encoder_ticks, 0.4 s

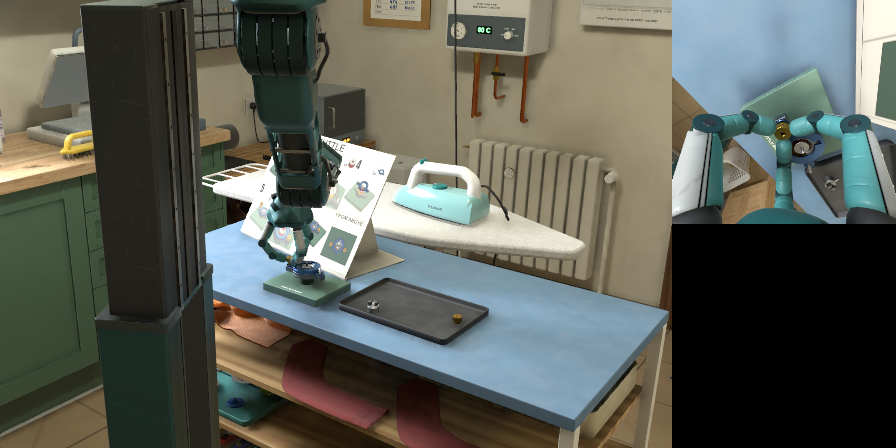R joints -91 33 59 40 -91 91, -1 476 57, 1 0 -100, 100 3 1, 18, tips 0 -18 136, 14 8 135, -14 8 135. Torso joints 812. Base. Camera 307 -1081 691, -13 94 -32, 99 14 1
1007,2421,2714,2497,1014,3079,18,0,-18,136,14,8,135,-14,8,135,812,0,0,2048

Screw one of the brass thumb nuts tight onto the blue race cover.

1004,2495,2577,2478,915,2859,0,0,-10,131,4,2,129,-5,2,129,811,0,0,2048
